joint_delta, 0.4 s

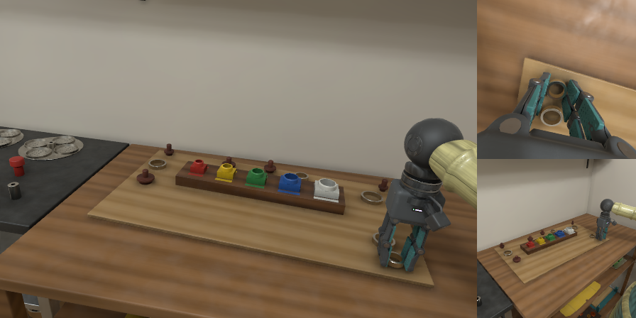R joints 142 81 50 109 -80 -99 29, 595 -555 37, 0 0 -100, 5 100 0, 33. Torso joints 413. Base. Camera 15 -314 461, 90 13 -42, 18 -98 7

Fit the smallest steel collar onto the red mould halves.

R509436522482554491535494 B500500500
